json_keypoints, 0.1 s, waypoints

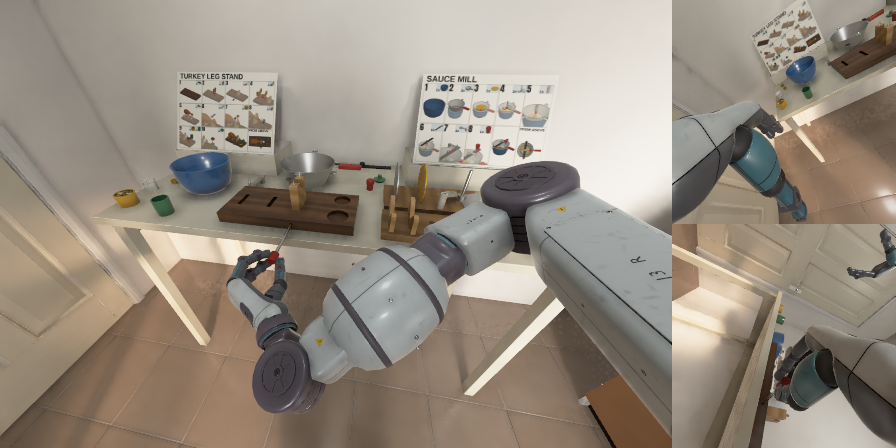R 626 148 17, 99 -14 -8, 15 97 20, 9, tips 22 42 153, 34 68 154, 9 74 155. L 469 690 238, 0 0 -100, -100 0 0, 119, tips 21 14 152, 30 -130 154, 6 -130 154. Base. Head 0 36. Camera 265 0 394, 80 0 -59, 0 -100 0
{"right": {"points": [507.8, 164.4, 27.0, 624.0, 133.7, 14.3, 628.4, 161.6, 20.1], "thumb": [22.0, 41.8, 153.2], "index": [33.7, 68.0, 154.2], "middle": [8.8, 74.1, 154.6]}, "left": {"points": [469.0, 690.1, 358.4, 399.5, 690.1, 238.4, 538.5, 690.0, 238.4], "thumb": [21.4, 13.5, 151.9], "index": [29.9, -129.6, 153.6], "middle": [5.8, -130.1, 154.5]}, "base": [0.0, 0.0, 0.000], "head": [-0.001, 0.637]}

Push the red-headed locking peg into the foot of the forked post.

{"right": {"points": [517.5, 163.1, 27.2, 634.3, 136.8, 15.0, 637.4, 156.1, 19.1], "thumb": [22.2, 56.2, 149.0], "index": [32.2, 62.4, 152.1], "middle": [8.4, 64.8, 150.5]}, "base": [-0.6, 0.5, 0.000], "head": [0.001, 0.637]}
